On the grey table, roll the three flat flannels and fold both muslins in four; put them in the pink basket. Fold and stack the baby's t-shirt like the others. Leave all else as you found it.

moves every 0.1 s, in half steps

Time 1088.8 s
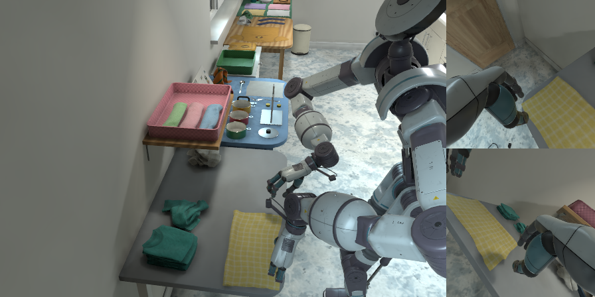C534 R558760558462592501411464471040t521528653i530588654m505588655e591700679 L544757466496593537528466590040t521472653i530412655m506412655e615648388

L498492504
hold
hold
hold
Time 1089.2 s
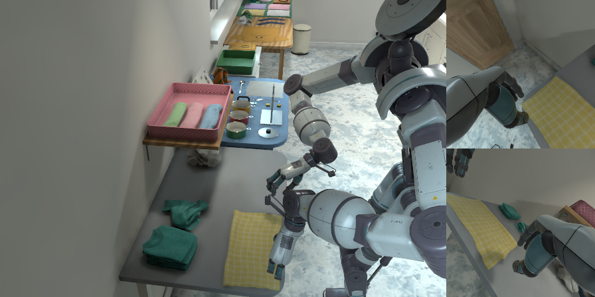C534 R558759558464593501411466470040t521528653i530588654m505588655e591699681 L543756466498593536529466589040t521472653i530412655m506412655e614649388

hold
R498506496500490496500 L500506500496498500500t500503500i500497500m500497500
R497510492502478494500 L502512500494498498500t500505500i500495500m500495500
R495512490503472492500 L502516502492498499500
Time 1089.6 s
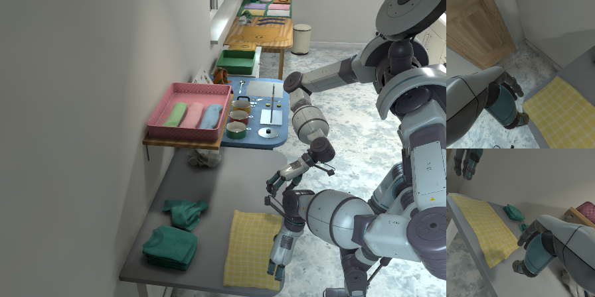C534 R558761557466594499413468461040t521528653i530588654m505588655e590696682 L544758466498594534528468591047t521476653i530408655m506408655e613650388

R495512490503472492500e483456515 L502516502492496499500
R495514488503472490500e481456513 L500516502492496499500
R497514490503472490500e481456511 L500514502492496499500
R497514490503472490500e481458509 L502514502492498497500
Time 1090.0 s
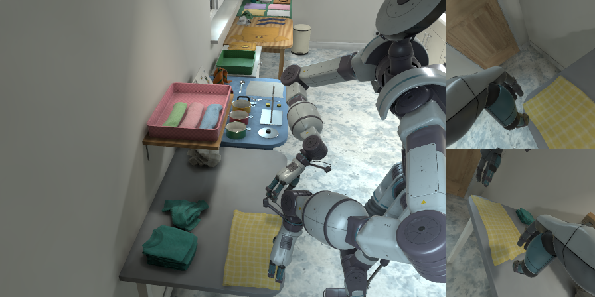C534 R557764555473596496421475444040t521528653i530588654m505588655e587688684 L544761466498596528525473593049t521477653i530407655m506407655e610654390

R497512490501472492500e480458507 L502514502492498497500e479512509
R495512490501472492500 L502514502492498499500
R495514490503472490500 L500514502492496499500
R495512488503472490500 L502516502492496499500
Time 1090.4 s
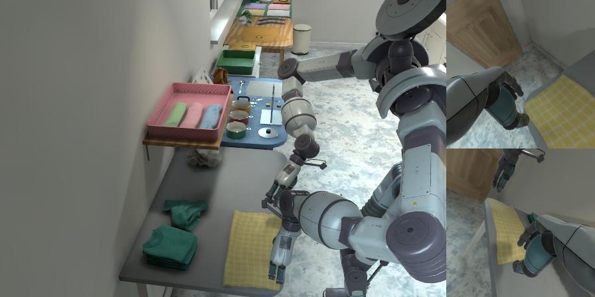C534 R557766553479598494432481429040t521528653i530588654m505588655e582680685 L544764467499597523523478595049t521477653i530407655m506407655e606657392

R495512488503472490500 L502516502494496498500
R497514488503472490500e465450486 L502514500492498497500
R497512488501472490500e461448481 L502514502492498497500
R497512488503472490500 L500514502492498499500
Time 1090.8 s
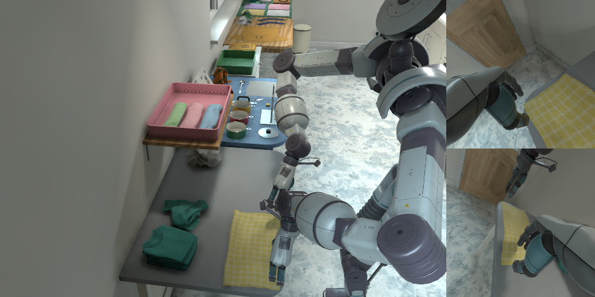C534 R557769550486599492446486417040t521528653i530588654m505588655e576671682 L545767466500598518521483596049t521477653i530407655m506407655e602660394

R495514488503472490500 L502516502492496499500
R495512486503472492500 L500514502492496499500
R495514488503472492500 L502516502492496497500
R497514488503472490500 L502516502494498498500
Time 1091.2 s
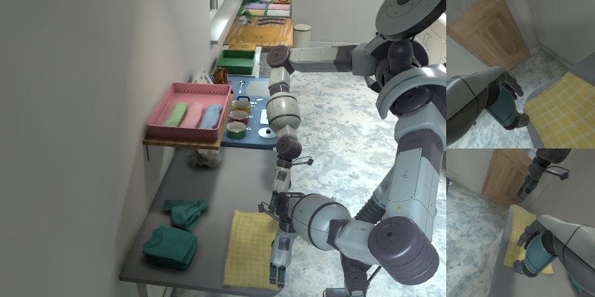C534 R556772548493600493463491407040t521528653i530588654m505588655e567661675 L545770467501599512518488598049t521477653i530407655m506407655e599664396

R495510490503474490500 L502512502494498498500
R496506494502484494500 L502508500
hold
R502502500
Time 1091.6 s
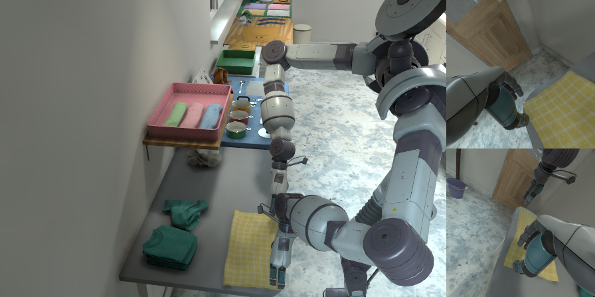C534 R556773547498600493472493404040t521528653i530588654m505588655e561653669 L545772467502599510518490598049t521477653i530407655m506407655e597666398

hold
Rt500502500i500499500m500498500 L500502500t500497500i500503500m500502500
R502510502502496500500t500501500i499500500m500499500 L498512496t500498500i500501500m500501500
R504518504502492500500t500505500i500498500m500499500 L498520494t501494499i500503499m500502499
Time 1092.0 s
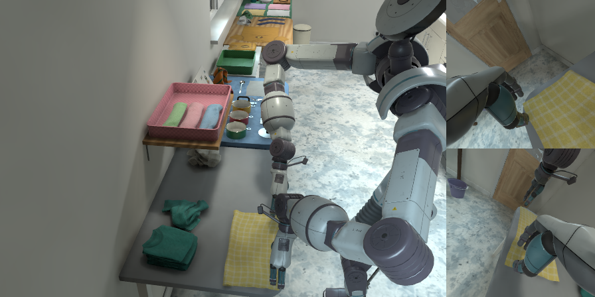C534 R557775547498600494474494404038t521529653i529587654m505587654e560653668 L545773466502599510518490598046t521475653i530409655m506408655e597667398

R504524504500490500500t500501500i500499500m500499500 L498524494t500499500i500502500m500502500
R504524504500490500500i501500500 L498524496t500499500m500501500
R504526506500490500500t500503500i500498500m500498500 L496524496t500496500i500503500m500502500
R506522506500490500500t500500501i500499500 L496524496t500500501i500501500
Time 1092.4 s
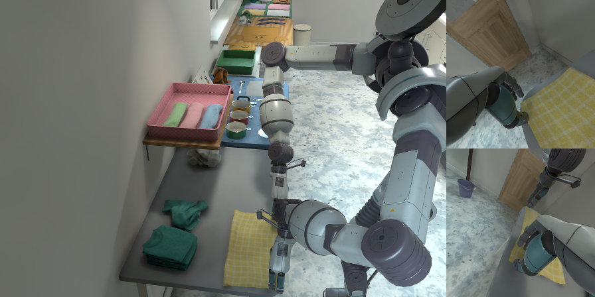C534 R558780548498600494481494402033t521532653i530586654m506586654e559654666 L544778465502599510518490598040t522471653i530412655m506410654e597669399

R504520504t500501500 L498518496t500499500i500502500
R500512500i500499500 L500512498t500501500i500499500m500501500
R500510500 L500510500
R500508500 L500510502i500499500
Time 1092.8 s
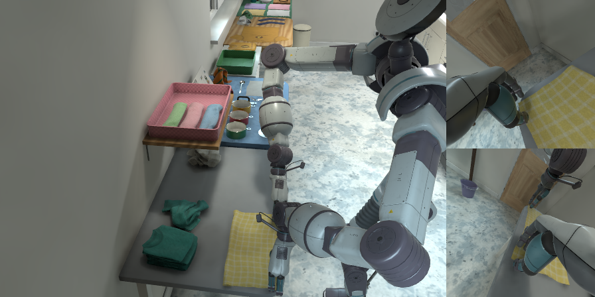C534 R558782548498600494482494402032t522532653i530585654m506585654e559656665 L544781465502599510518490598040t521472653i530412655m506412654e597670399

hold
R500502500t500499500 L500502500
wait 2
Rt500499501 L500500502494500500500
R498504500 L498502502488500501500e481512513
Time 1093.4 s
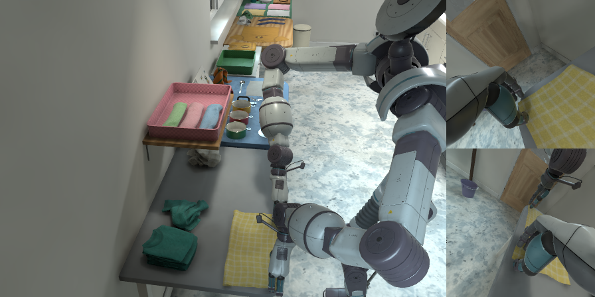C534 R558782548498600494482494402033t521532653i530584654m506585654e559656665 L544781465501600509518491598040t521472653i530411655m506412654e596671400

L498504504486500503500
L498504502486500503500
R498504500
L498502500
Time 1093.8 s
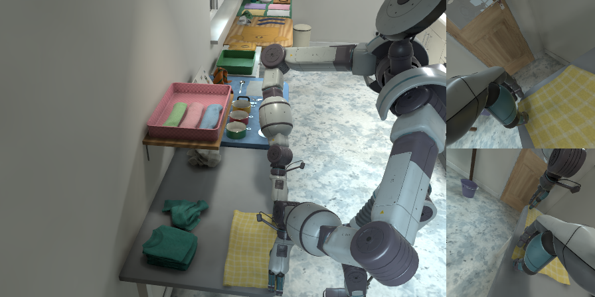C534 R558782548498600494482494402032t522532653i530584654m506585654e559656664 L544782465500600500518500598040t521472653i530411655m506412654e593674403

hold
Rt499499500
Rt499502500i500499500m500498500 Lt500499500i500502500m500502500
R498504498i499500500m500499500 L500500502t500498500m500501500
R498504496t500506499i500498500m500499500 L500500504t500494499i500504499m500501499
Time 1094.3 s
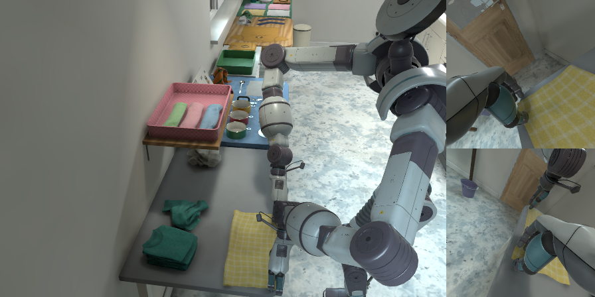C534 R558782548498600494482494402032t522532654i529584654m506584654e559656664 L544782465500600500518500598037t522471653i530413655m506413654e593674403

R498504494t500510498i500495499m500498499 L500500506t500498500i500503500m500502500
R498504494i500496499 L500500506t500497500i500504500m500504500
R498502494t500508498i500496499m500497499 L500500506t500497501i500503501
R498500494t500506499i500497500m500497500 L502500506i500504500m500504500
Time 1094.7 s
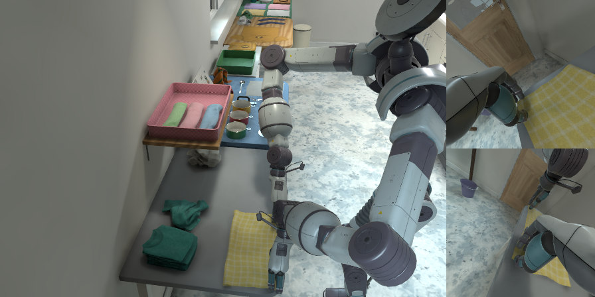C534 R557783547498600494482494402017t522542651i530579653m506581653e558656664 L544782467500600500518500598029t522467653i530418655m506417654e592675403

R500500494i500497500 L503500508t500496500i500505500m500504500
R500500494t500503500i500497500m500498500 Lt500495500i500505500m500504501
Rt500503499i500497499m500497499 L500500506t500495500i500504500m500504501
Ri500497499 L500500506t500499500i500501500m500501500
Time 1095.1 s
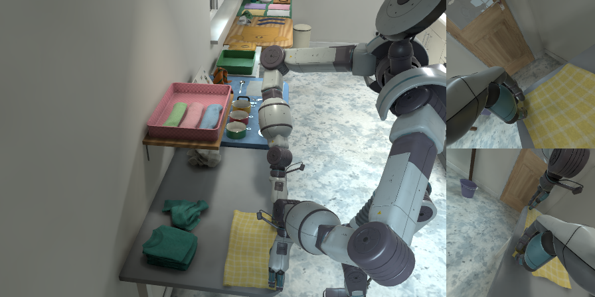C534 R557783546498600494482494402009t522547651i530575653m506578653e558657663 L544782468500600500518500598018t522461654i530423655m506422655e592675404

Rt500502500m500498500 Lt500495499i500504499m500502499
Rt500501500i500499500 Lt499499500i500501500m500502500
Rt500501500i500499500 Lt500497499i500502499m500502499
Rt499493502i500505502m500501501 Lt499500500i500499500m500501500
Rt499494502i500502502m500498501 L500502500t500499500i500501500
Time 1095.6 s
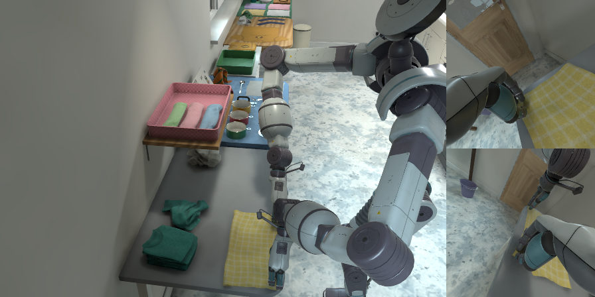C534 R557783546498600494482494402009t522547651i530575653m506577654e558657663 L544782468500600500518500598013t522458653i530426654m506424654e591676404

R500500496t499498502i500500501m500497501 L500502504t500496499i500503500m500501500
R499500492i500496500m500496500 L503500508t500498500i500501500m500502500
R497500492t500503500i500496500m500495500 L503500510t500497500i500504500m500505500
R497500492t500504500i500496500m500495500 L501500508t500498501
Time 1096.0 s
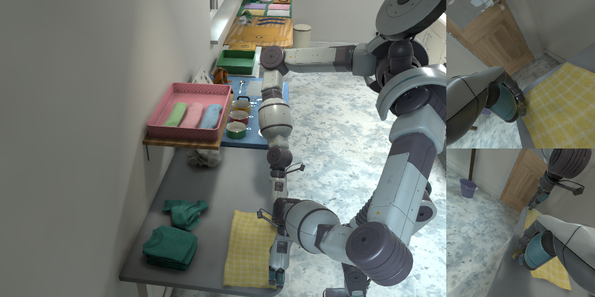C534 R557783545498600494482494402008t521544653i530573654m506573654e558657662 L545782469500600500518500598009t522456653i530427654m506426654e591677405

Rt500504500i500496500m500495500 Lt500497500i500504500m500505500
Rt500503500i500496500m500495500 L500500502t500496500i500504500m500505500
Rt500504500i500496500m500495500 Lt500496500i500504500m500505500
Rt500504500i500495500m500495500 Lt500496500i500504500m500505500
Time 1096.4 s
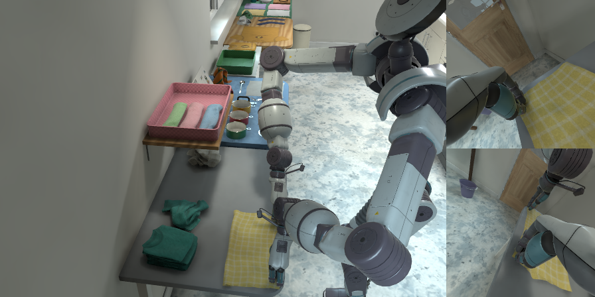C534 R557783544498600494482494402000t522549653i530568655m506566655e557657661 L545782470500600500518500598000t522452653i530433654m506433654e591677405

Rt500504500i500495500m500495500 Lt500496500i500505500m500505500
Rt500504500i500495500m500496500 Lt500496500i500505500m500505500
Rt500505500i500495500m500499500 Lt500495500i500505499m500504500
Rt500506498i500495498m500498499 Lt500497499i500504499m500501500
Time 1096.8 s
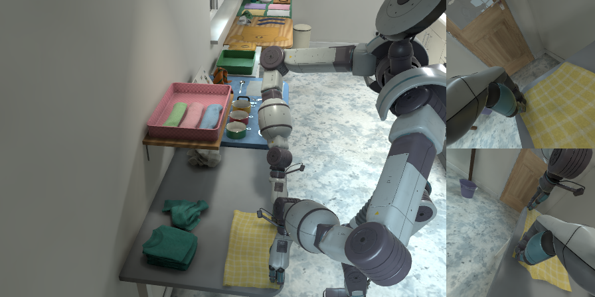C534 R557783544498600494482494402000t521550654i530565656m506562655e557657661 L545782470500600500518500598000t521451654i530436655m506438655e591677405

R500502500t501511496i500491497m501496498 Lt500492497i500506498m500502499
Rt501514495i500491496m501495498 Lt501488496i499509497m500503498
Lt501486496i499510496m500504498
hold
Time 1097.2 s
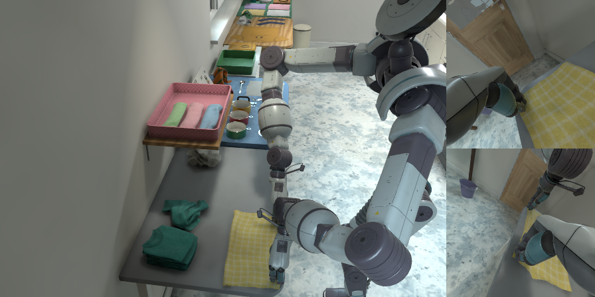C534 R557783544498600494482494402000t521550654i530561654m506560654e557657661 L545782470500600500518500598000t521449654i530436655m505440654e591677405

hold
R498496500 L498494500
R498490500 L498488500
R498484500 L498484500
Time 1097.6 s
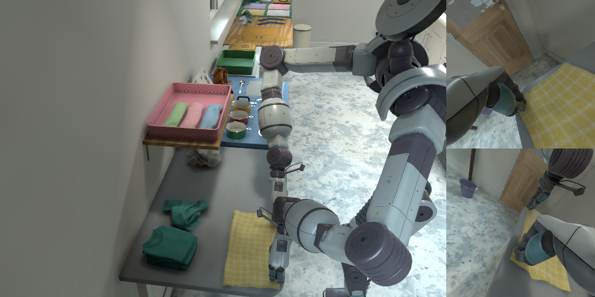C534 R556782544498600494482494402000t521550654i530561654m506559654e557656661 L545781470500600500518500598000t521448654i530436655m505440654e591676405

R498484500 L498486500
R496484500e494478494 L496484500
R494484500 L494484500t501500499i500500499m500496500
R494482500t501502499i499503500m500505500 L494484500t500501499i500499499
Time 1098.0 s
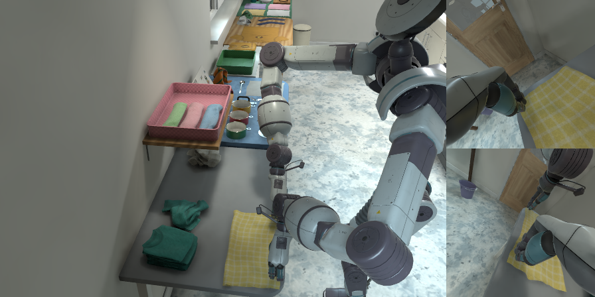C534 R556778545498600494482493402000t521550654i530561654m506559654e556652661 L544778470500600500518500598000t521449654i530435655m505439654e591675404

R496484500 L494484500
R494482500 L494482500t501497499i500503499m501500500
R492482501i500502500 L492482503t501495499e494488498
R494484500t501504499 L494482502m500501500
